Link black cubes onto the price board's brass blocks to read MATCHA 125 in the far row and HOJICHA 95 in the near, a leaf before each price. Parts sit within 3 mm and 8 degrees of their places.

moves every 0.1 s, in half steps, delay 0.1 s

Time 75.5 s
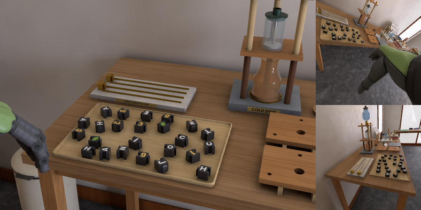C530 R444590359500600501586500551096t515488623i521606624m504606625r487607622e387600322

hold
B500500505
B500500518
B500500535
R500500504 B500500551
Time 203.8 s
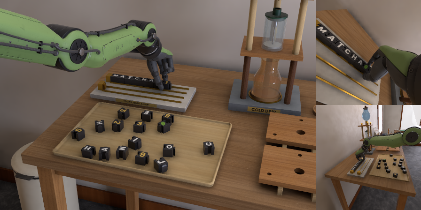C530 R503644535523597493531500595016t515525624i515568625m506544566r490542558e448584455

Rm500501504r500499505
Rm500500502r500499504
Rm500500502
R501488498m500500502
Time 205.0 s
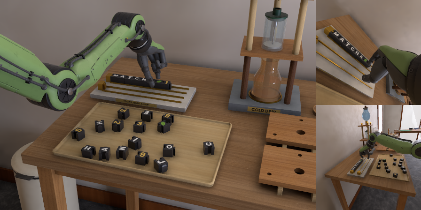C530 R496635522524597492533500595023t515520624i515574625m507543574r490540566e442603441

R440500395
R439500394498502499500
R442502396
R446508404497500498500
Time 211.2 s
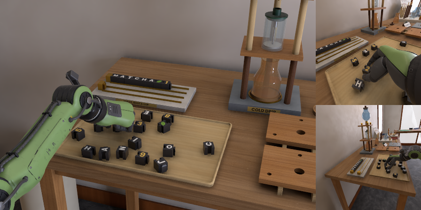C530 R472647480488581558598500520017t515524625i515569626m506543574r490540566e423625381

Rt500505500i500494500
Rt500505500i500494500
Rt500501500i500498500
Rt500504498i501494498m500500499r500500499
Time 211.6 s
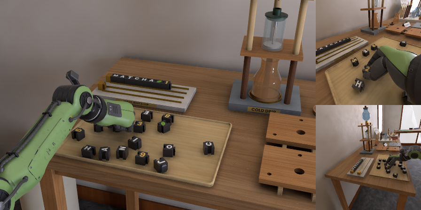C530 R472647480488581557598500520011t515528625i515565626m506543574r490540566e423625381

R499500502498498499500m500500497r500500497
R499500504482490494500t500507498i501493498
R500498507463478490500m500500497r500500497
R499496512450464484500m500500497r500500497
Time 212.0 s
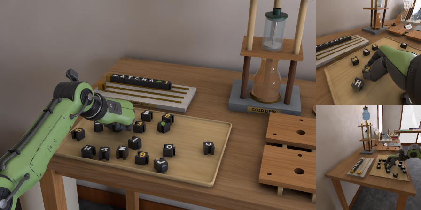C530 R472647480488586549597499525011t515528624i516563625m506543572r490540564e424625383

R499498512448452480500r500501498
R499500509453444476500
R497500508458440472500
R495502506465436470500
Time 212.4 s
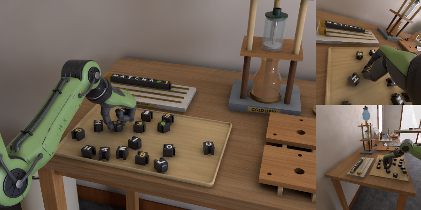C530 R472647481493599512581499558010t515528624i516563625m506544569r490541561e427625396

R494502505471436469500
R492504504475436467500
R493504503480438466500
R493504500485448467500
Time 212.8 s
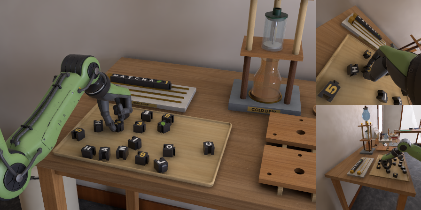C530 R472648481516598492546500589010t515528624i516563625m506543569r490541561e425625401

R493504500490458473500t501505499i500495499m500500499
R496504499495476484500t500501500i500498500
Rt500499500i500501500m500500501
R500502500t500498500i500502500m500500501
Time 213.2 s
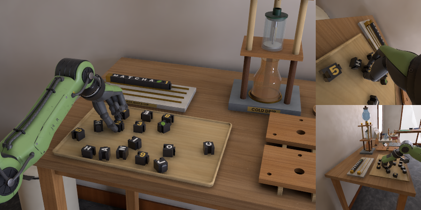C530 R472648481534594492522500598011t515528624i515564626m506544568r490541561e421626399

R500502500500500500500t500497500i500503500
R500500500t500497500i500503500
Rt500499500i500503500m500500501r500500501
Rm500500502r500499503
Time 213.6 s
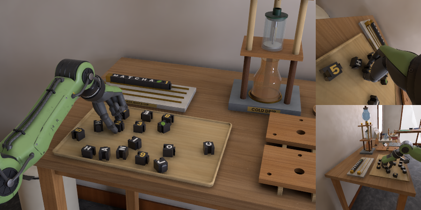C530 R472648481535594492522500598016t515525624i516568626m506544570r490541561e421626399

R499498502502502501500t500499500i499502500r500499504
R498494503503510510500m500500502
R494492505504518515500m500500502r500500502
R495494504m500500502
R497498500500504503500m500500502
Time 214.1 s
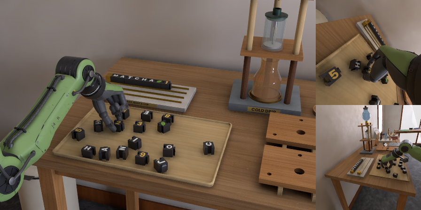C530 R471647481528596492529500596017t515524624i515569626m506543572r490540565e422626401

hold
hold
hold
R501500498t500504500i500494500
R501500498500502500500t500505500i500493500
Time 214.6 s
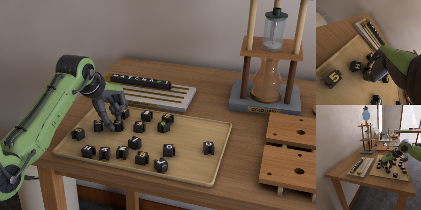C530 R470647481527596492530500595018t515524624i515570626m506543574r490540566e422626401

Ri500493499
R500500500500500500500t500504500i501493499
Rt501502500i501495499
Rt501509498i501490498m500500498r500500498
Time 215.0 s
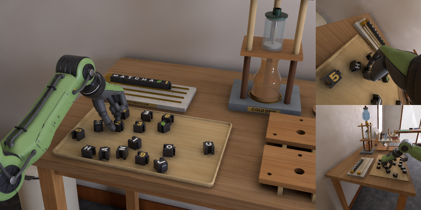C530 R471647481527596491531500595011t515527625i515563626m506543574r490540566e422626401

Rt502515495i503485495m500500497r500500497
Rt502516495i503485495m500500497
R500496500t502517495i503483494m500500497r500500497
R500476500m500500497r500500497
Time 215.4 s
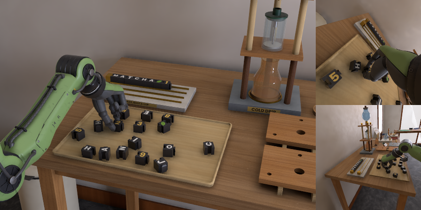C530 R471647481527596491531500595009t515528624i517562626m506543571r490540563e422626401

R504456505500502500500m500500497
R522448531m500500497r500500497
R543454561500502500500
R560472583500502500500i502484495m500500497r500501497
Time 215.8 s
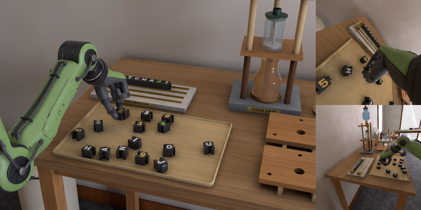C530 R474638485527596491532500595009t515528624i516562626m507544567r490541559e425624406

R569492595
R573498597m500500497
R573500597m500501498r500501499
R573500597501498498500
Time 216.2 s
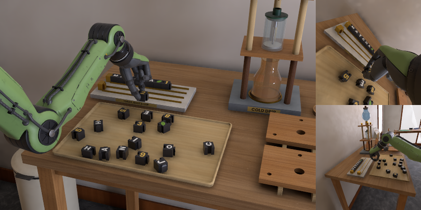C530 R489636505526596490533501594009t515529624i516562626m507544564r490541557e436616425

R572500599
R563500587501498498500m500501499r499501499
R555502574501498498500
R544506559
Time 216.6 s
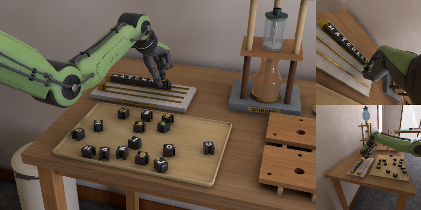C530 R503636525527596490532501595010t515529624i516562626m507545563r490543556e445599443

R533508546501498498500
R517508527
R505504511
hold
